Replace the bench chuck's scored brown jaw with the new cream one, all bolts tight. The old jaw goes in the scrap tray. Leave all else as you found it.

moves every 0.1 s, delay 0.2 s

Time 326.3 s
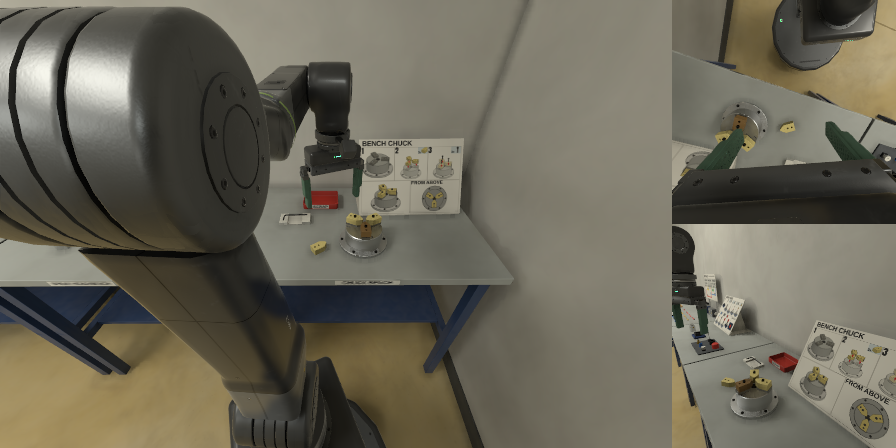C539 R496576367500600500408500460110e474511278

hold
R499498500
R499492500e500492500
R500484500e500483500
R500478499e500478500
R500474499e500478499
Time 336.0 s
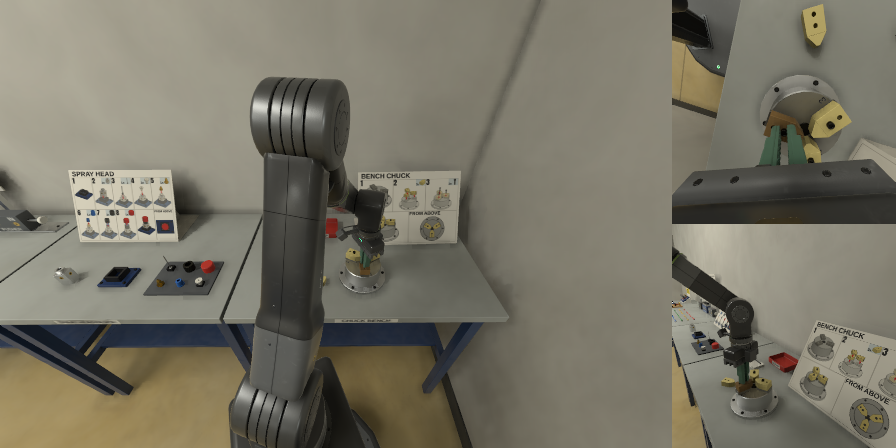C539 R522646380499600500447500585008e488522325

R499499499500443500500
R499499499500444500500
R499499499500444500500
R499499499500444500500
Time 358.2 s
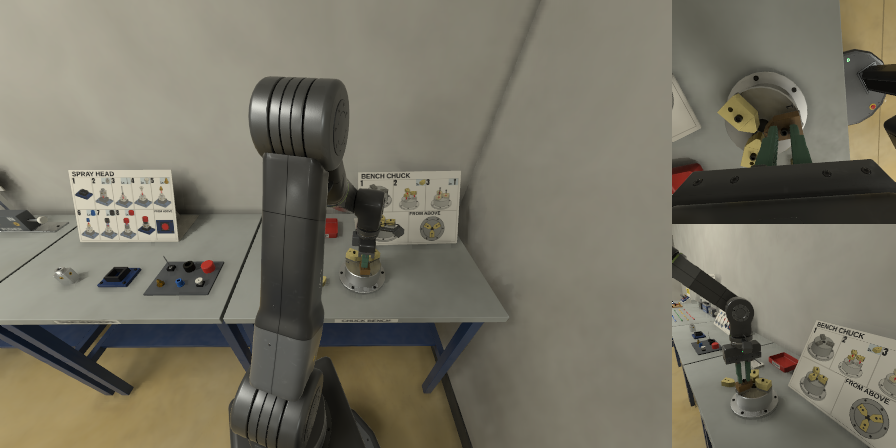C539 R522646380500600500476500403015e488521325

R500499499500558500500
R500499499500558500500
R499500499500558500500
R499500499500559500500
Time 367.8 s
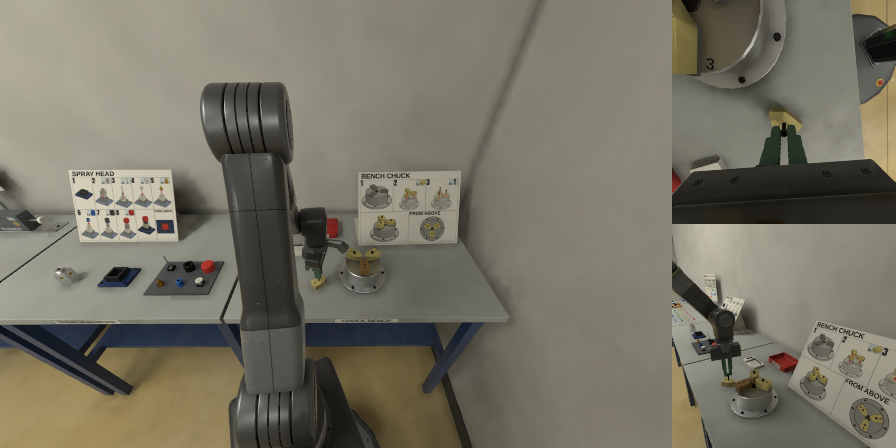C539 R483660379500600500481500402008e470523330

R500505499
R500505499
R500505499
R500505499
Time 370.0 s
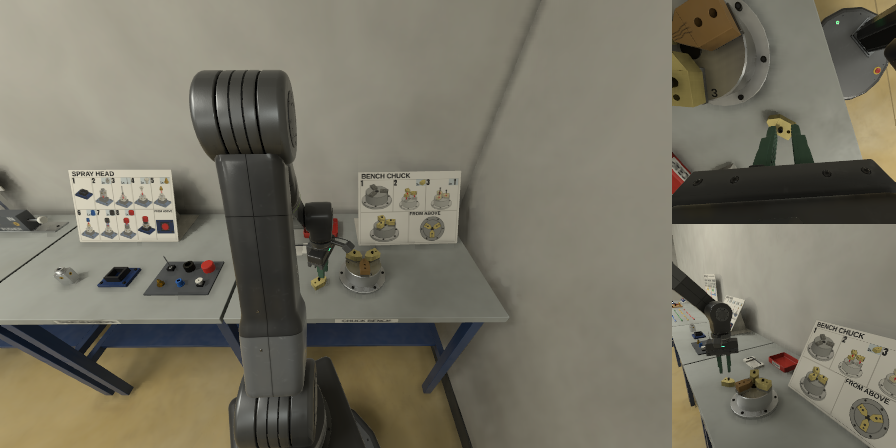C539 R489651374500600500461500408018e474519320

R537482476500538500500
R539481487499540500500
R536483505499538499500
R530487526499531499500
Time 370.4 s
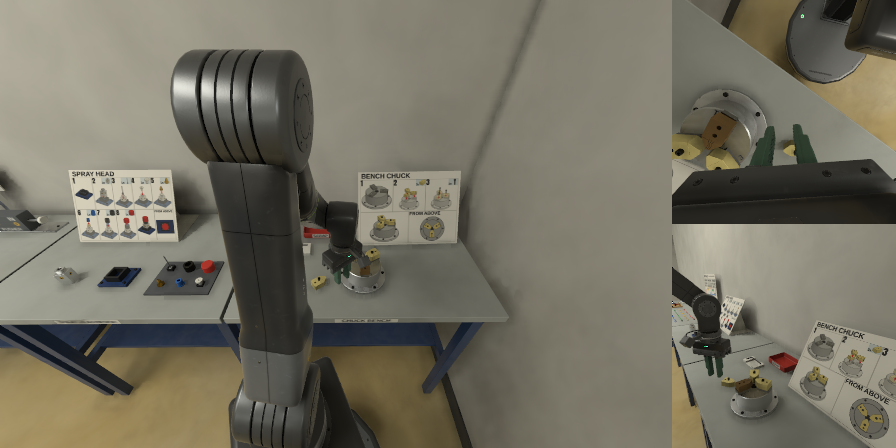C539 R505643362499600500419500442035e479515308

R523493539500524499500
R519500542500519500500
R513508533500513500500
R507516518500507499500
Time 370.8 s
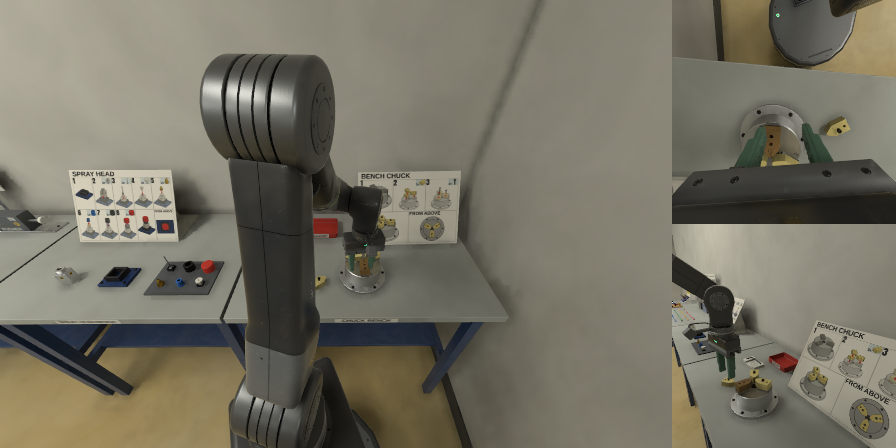C539 R518637371500600500401500486047e484516312

R502515505
R499508500
hold
hold
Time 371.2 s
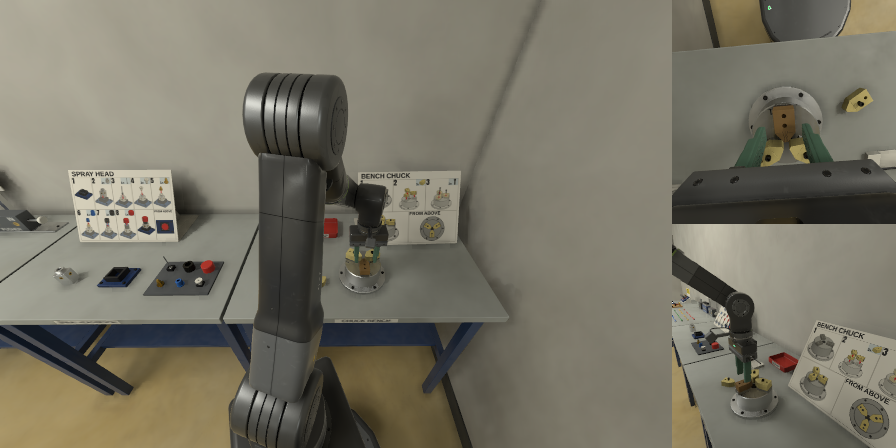C539 R522643380500600499400500499047e487521322

hold
R499506499
R499512499
R499515499
R499513499
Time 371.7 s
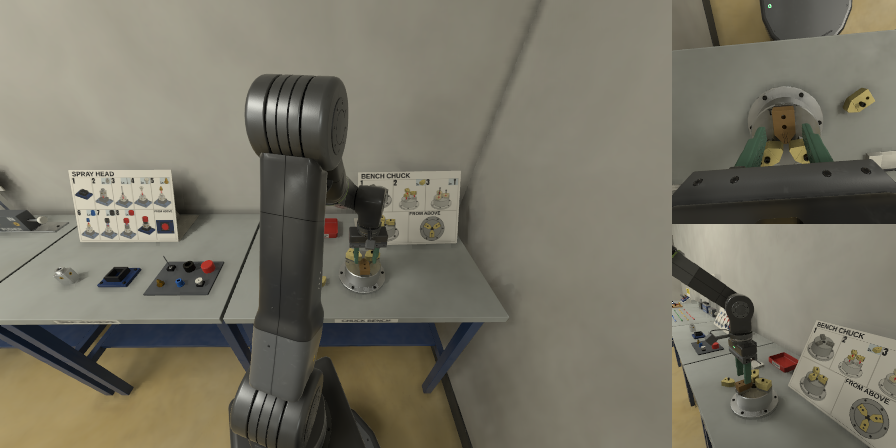C539 R522644380500600500400500499047e487521324

R499508499
hold
hold
R499499499500500500460
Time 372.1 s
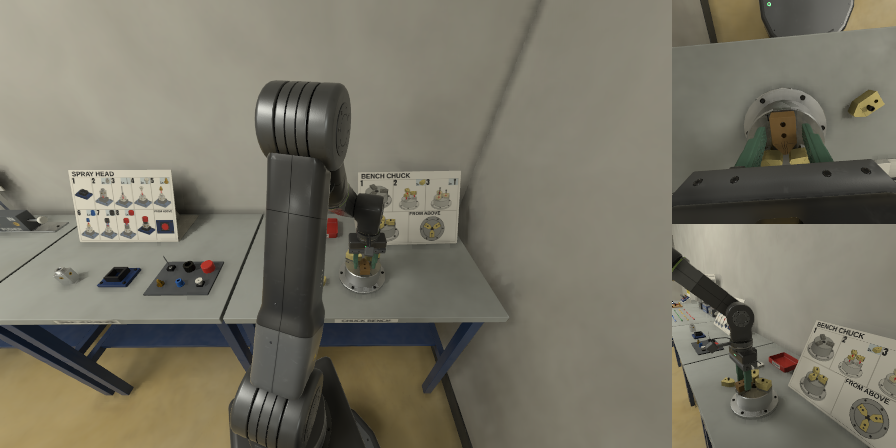C539 R522650380500600500400500499047e488523327

R500499499500500500460
R500499499500500500460
hold
R499499499500500500464
hold
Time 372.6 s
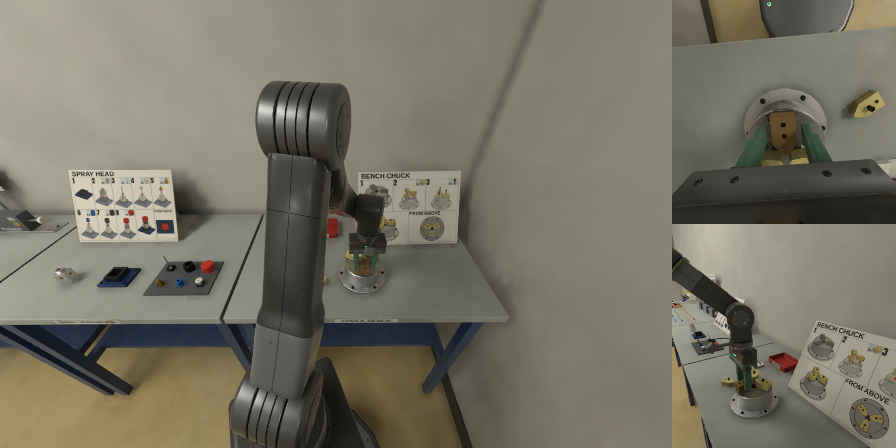C539 R522650380500600500400500499035e489523327

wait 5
R499491499
R499482499
R499477499
R499476501
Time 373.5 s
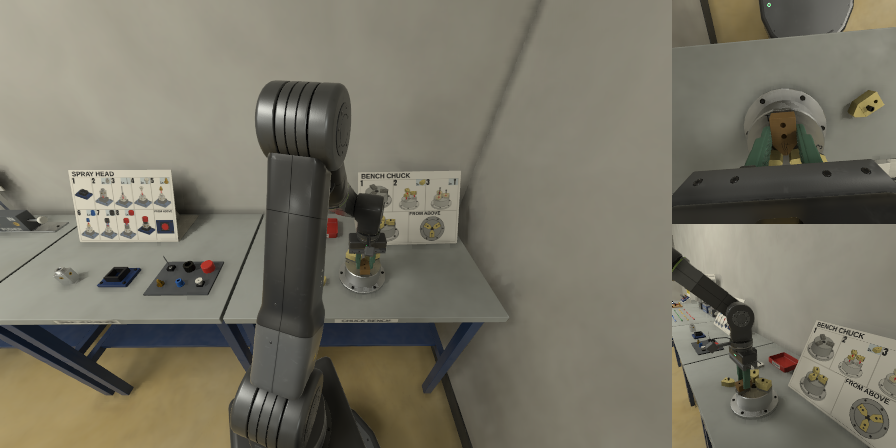C539 R522649380500600499400500499031e488522326

R495474509500502500500
R489475519500504500500
R481487532500506500500
R476500542500508500500
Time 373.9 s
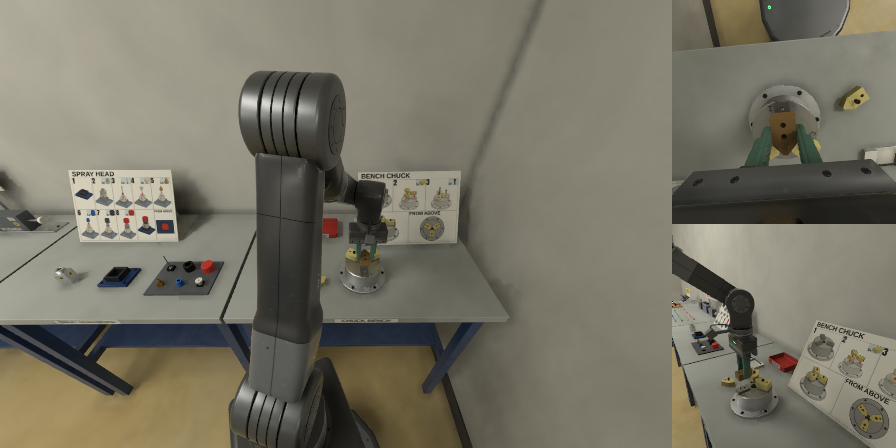C539 R521638382500600500400500500031e486520321

R473506547500509500500
R473507548501509500500
R474507547501509500500
R474507547501509501500
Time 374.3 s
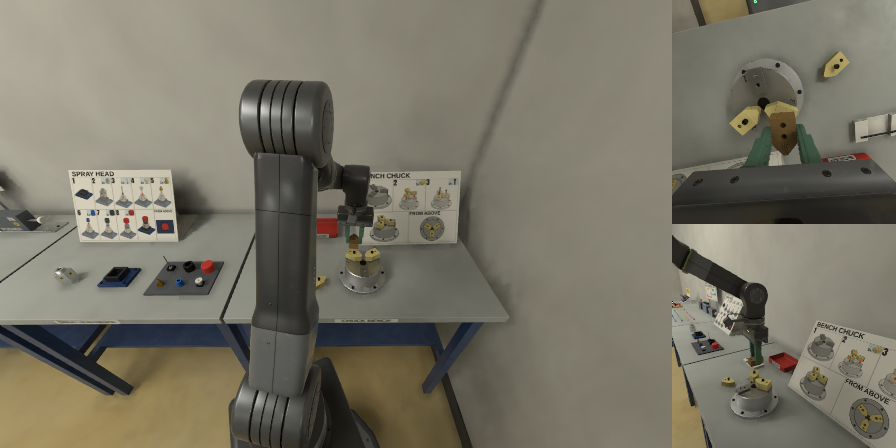C539 R512636399500600499401500511031e483523330

R473507547501509501500
R473507547501509500500
R474507547501509500500
R474507546501509500500
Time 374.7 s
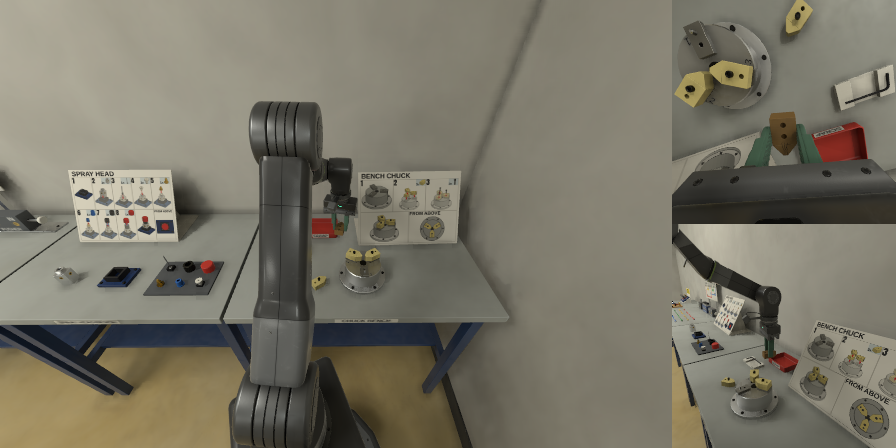C539 R500640420500600499403500525031e479532344

R474508546501509500500
R475511545501508500500
R478522538500507500500
R484532528500506500500
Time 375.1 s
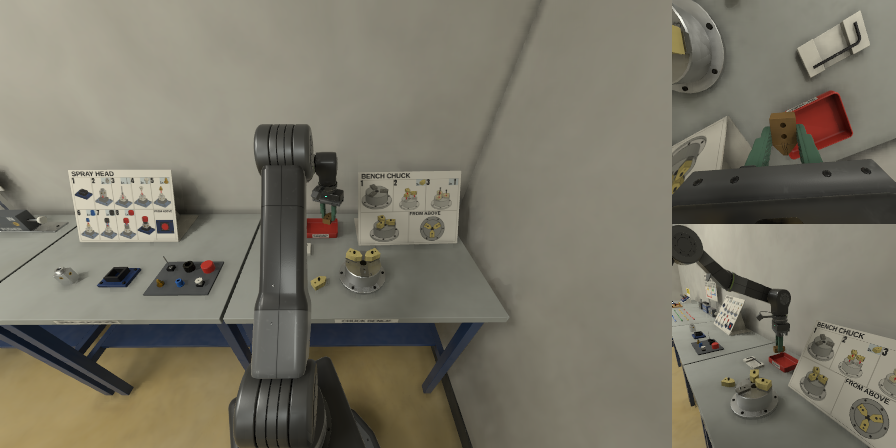C539 R489643440500600500407500538031e474545358

R490532516
R496526506
R499514500
R500504498
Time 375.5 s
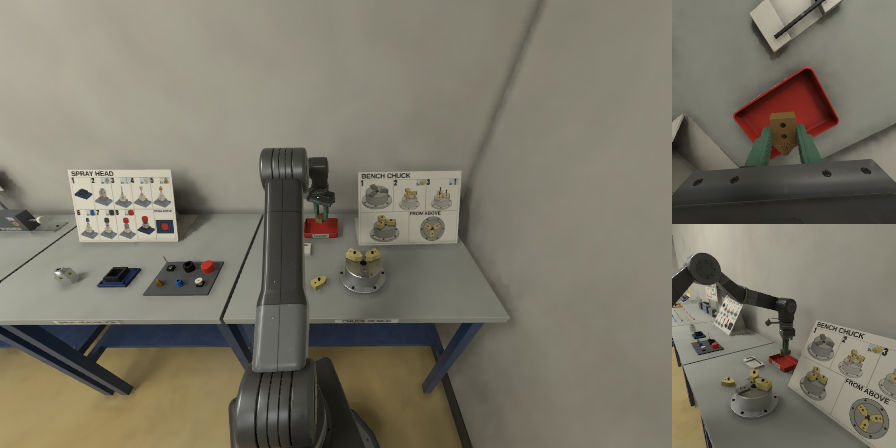C539 R482655453500600499411501545031e470559369

hold
hold
R499507499
R499514499
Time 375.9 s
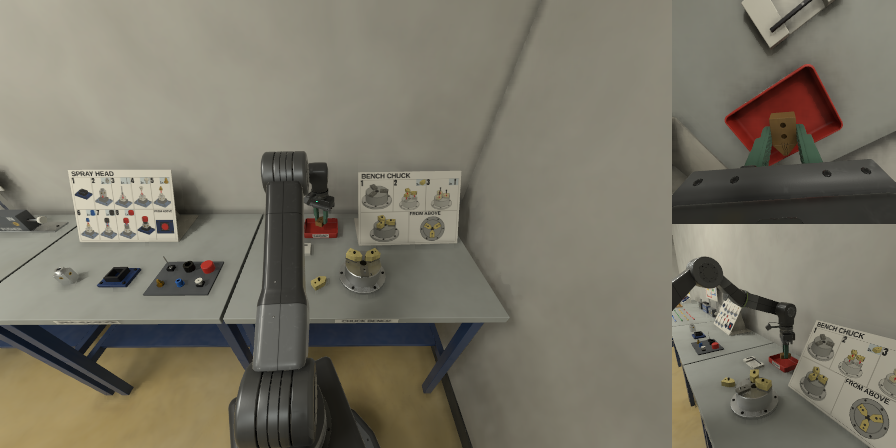C539 R482659454500600499411500545031e470561371

R499516499
R499513499501501500500
R499511498
R499507498
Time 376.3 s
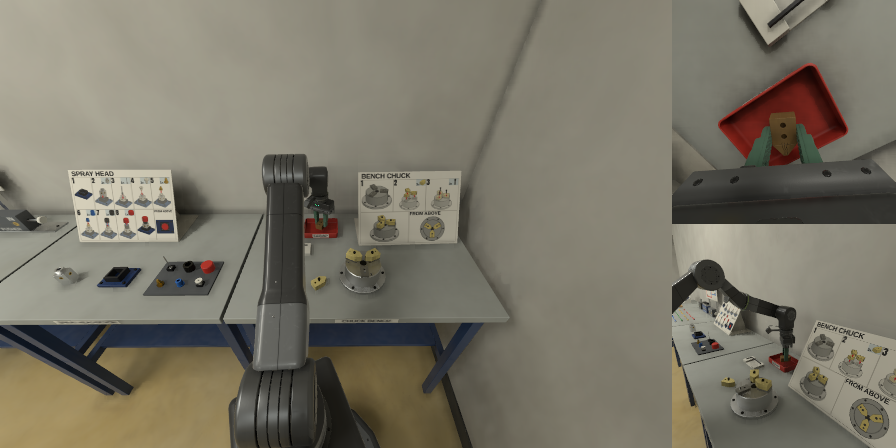C539 R482664454500600499411500545031e470563372

R499502499
hold
hold
hold
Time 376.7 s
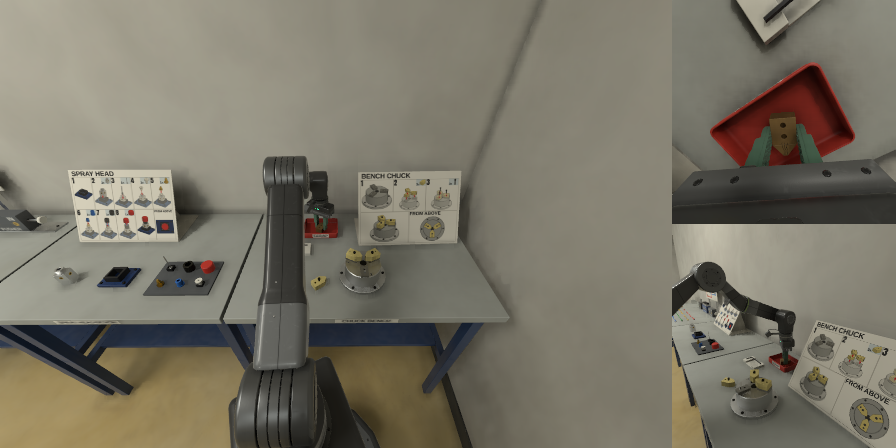C539 R481668454500600500411500546031e469565373

hold
hold
hold
R499498498500500500511
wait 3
R500493499
R500481499
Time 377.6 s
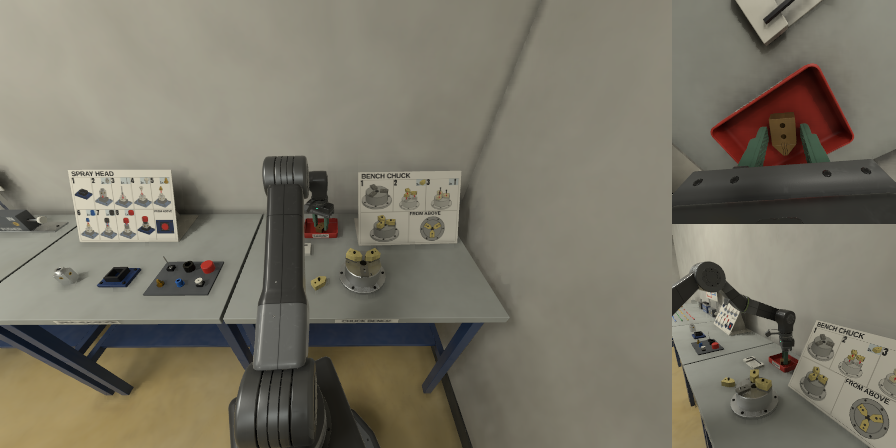C539 R481668454500600500411500546042e469564373

R500471492500501500500
R500467480500503500500
R500473467500506500500
R500485455500508500500
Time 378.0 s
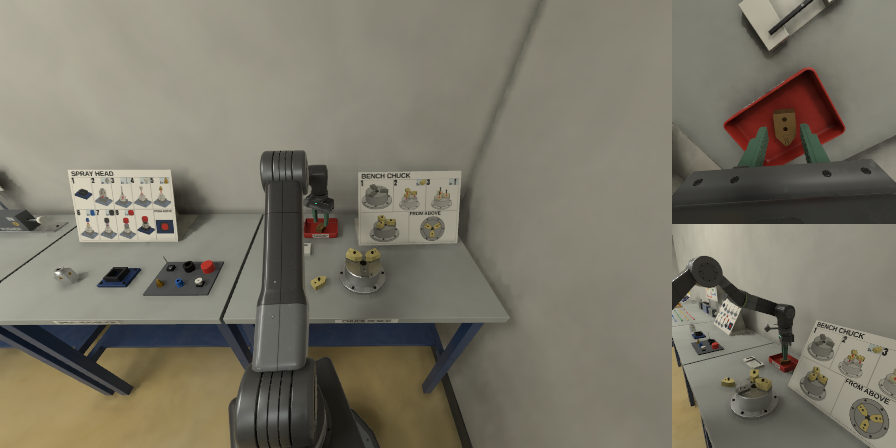C539 R481659451500600500412500547042e470560370

R501495448500509500508
R501498446500510500500
R501498446500510500500
R501498446499509500500
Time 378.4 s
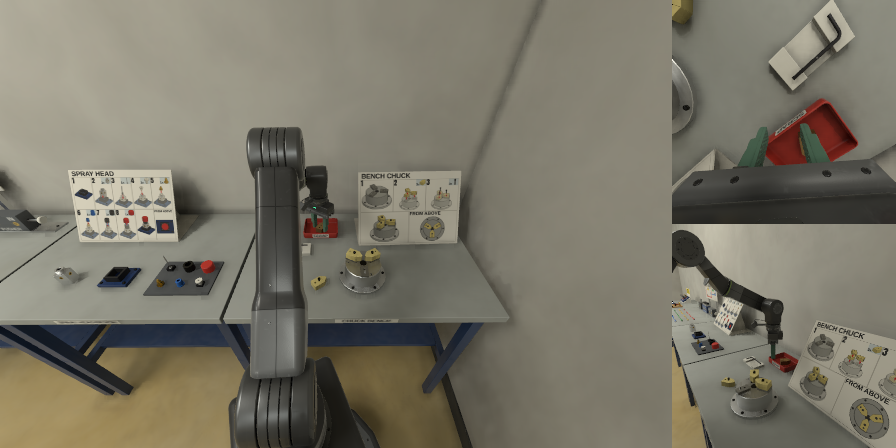C539 R482654433500600501418500558042e470545358

R501498446499509500500
R501498446500510500500
R501497446500510500500
R501497446499510500500
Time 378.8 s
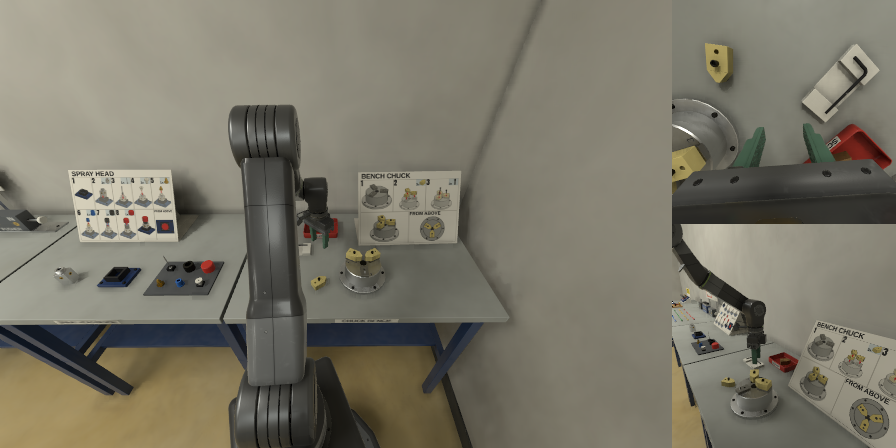C539 R482653410500600500427499569050e471533345

R501501448499509500500
R501507450500509500500
R501513461500507500500
R500518478
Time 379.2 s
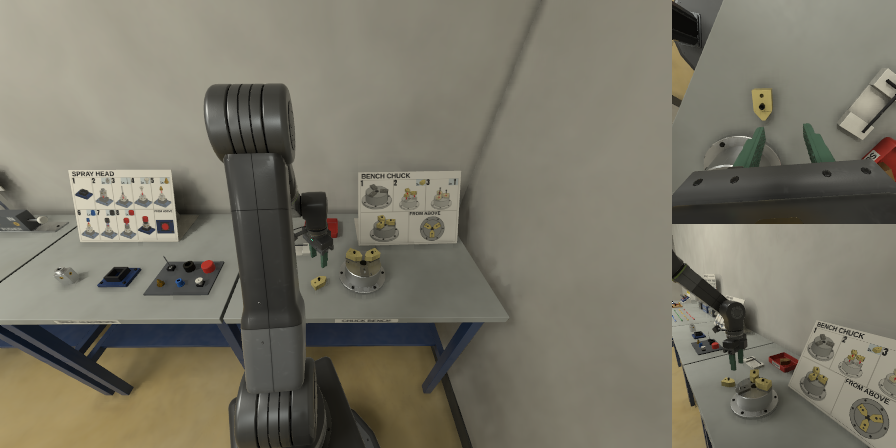C539 R483654387500600500438499578050e471524331

R500517492499501500500
R500509498
hold
hold
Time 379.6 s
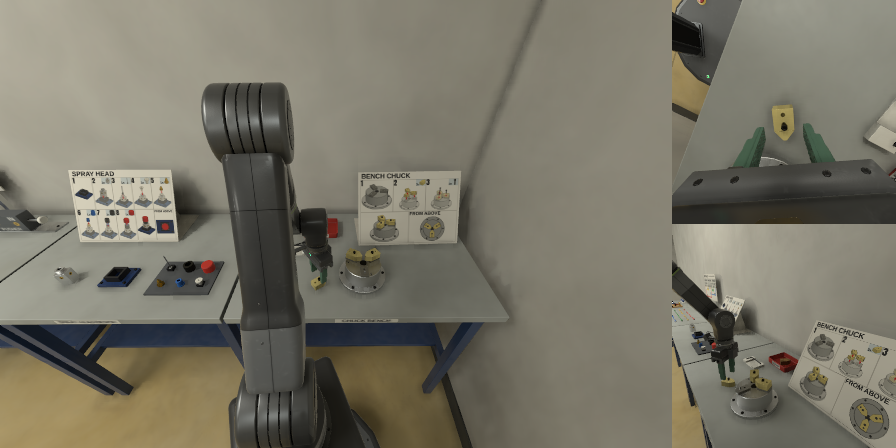C539 R483660379500600500442500582050e471523330

R500504499
R499510499
R499513499
R499513499
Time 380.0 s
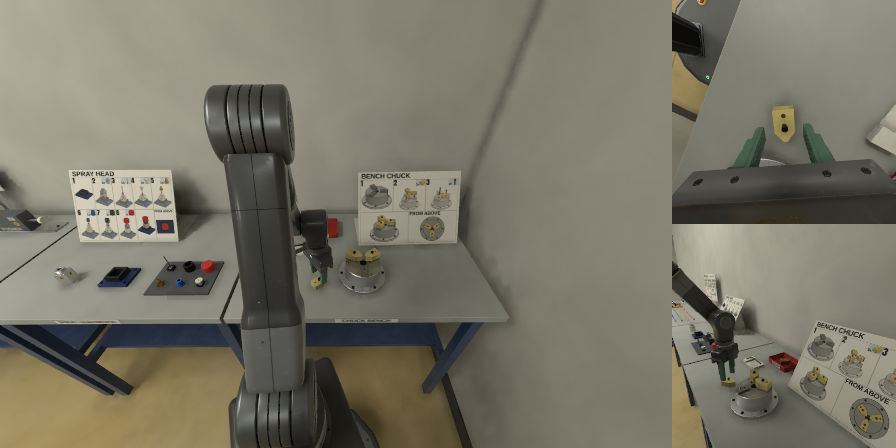C539 R483662379500600500442500582050e471524332

R500512499
R500510499
R500506499
hold
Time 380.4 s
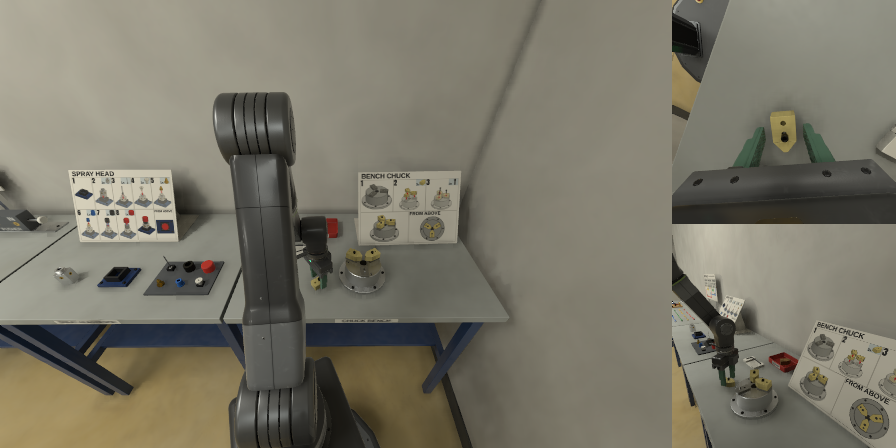C539 R483668379500600500442500582050e470527337

hold
R500499500500500500460
R500499500500500500460
R500499499500500500460
hold
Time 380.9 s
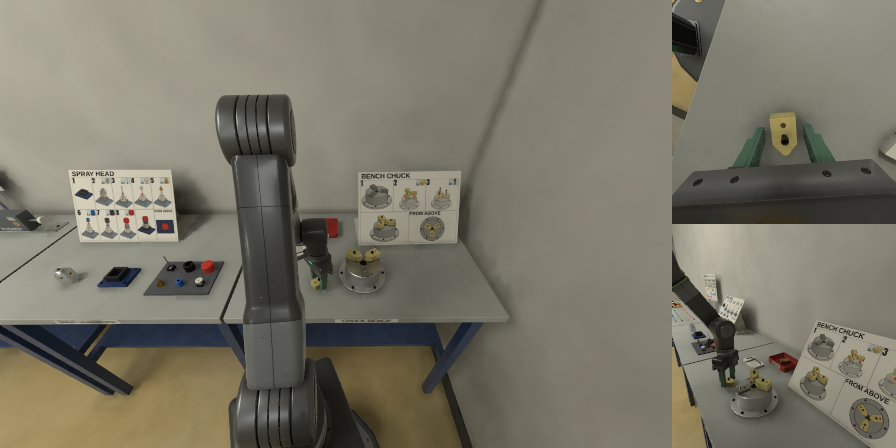C539 R483669379500600500442500582050e470528338

hold
R500499499501500500469
hold
hold
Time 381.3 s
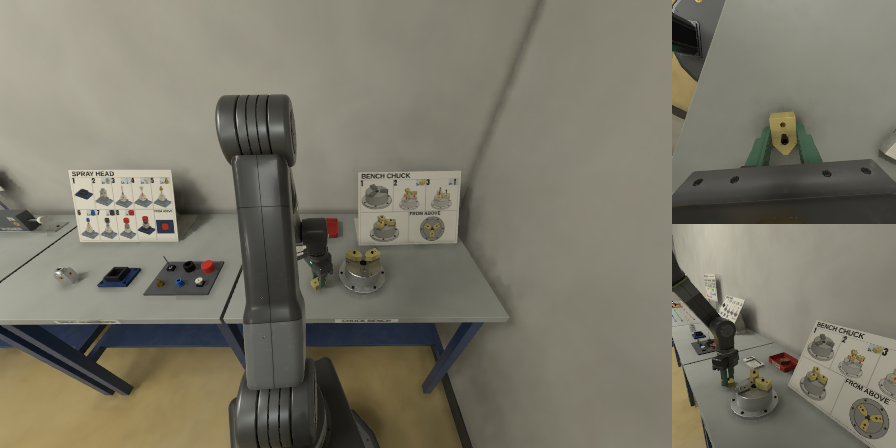C539 R483669379500600500442500582031e470528338

hold
hold
hold
hold
